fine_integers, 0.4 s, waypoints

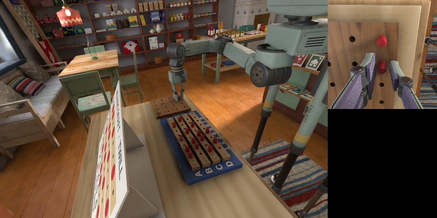R 613 -113 52, 0 0 -100, -94 -33 0, 23. Base. Camera 604 661 472, 11 -83 -54, -99 -6 -11
61307,-11276,5235,-25634,18145,-2,2255,0,0,0

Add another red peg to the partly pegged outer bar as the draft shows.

61306,-11257,5249,-25633,18142,-2,0,-3,-4,0
